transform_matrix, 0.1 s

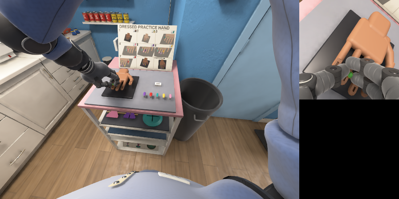R 559 225 87, 53 -10 -84, 36 -87 33, 0, tips 0 -11 176, 15 3 175, -15 14 179. Camera 133 2 432, 67 2 -74, 3 -100 0
matrix: 0.765 0.359 0.535 0.559 0.480 -0.871 -0.102 0.225 0.429 0.335 -0.839 0.087; gripper: 0.000; thumb: 0.000 -0.011 0.176; index: 0.015 0.003 0.175; middle: -0.015 0.014 0.179

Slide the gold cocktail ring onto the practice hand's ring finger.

matrix: 0.765 0.360 0.534 0.565 0.484 -0.868 -0.109 0.225 0.425 0.342 -0.838 0.087; thumb: 0.000 0.001 0.171; index: 0.015 0.001 0.173; middle: -0.015 -0.002 0.172
